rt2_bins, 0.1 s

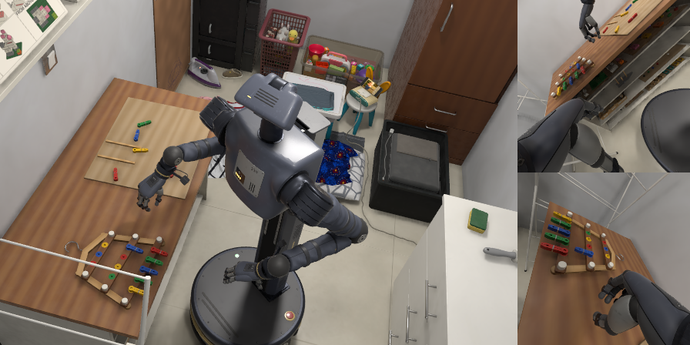R 300 -300 74, 2 0 -100, 100 2 2, 24, tips 15 28 125, 21 66 125, 3 66 125, -11 48 115, -21 39 60. L 199 137 35, 0 0 -100, -50 86 0, 96, tips 15 12 123, 21 -106 124, 4 -106 125, -13 -107 122, -28 -104 102. Base. Camera 870 747 1622, -49 -46 -74, -77 63 11

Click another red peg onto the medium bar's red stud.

0 113 117 128 128 129 109 192 128 128 128 128 128 128 128 128 128 128 128 128 128 128 128 128 128 128 128 128 128 0 128 128 128 128 128 128 128 128 128 128 128 128 128 128 128 128 128 128
